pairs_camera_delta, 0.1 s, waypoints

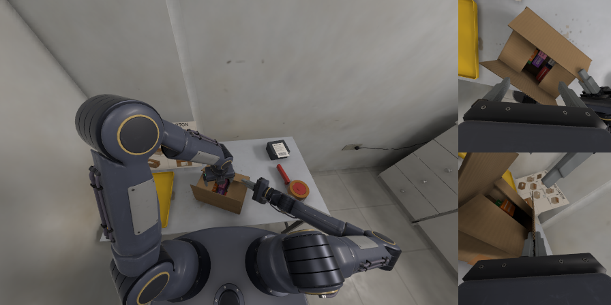R 77 152 795, -80 -33 51, 19 -93 -31, 3. L -48 134 703, -8 54 84, 98 -12 17, 102. Base. Camera 866, 0 -61 -79

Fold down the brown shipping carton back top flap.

R: position x=+0 y=+0 z=+0 rotation rx=-0.3 ry=+0.0 rz=+0.1 grip=-3 | L: position x=+2 y=+19 z=-17 rotation rx=+7.9 ry=-15.8 rz=-18.4 | base forward=+0 left=+0 turn_left=+0.0
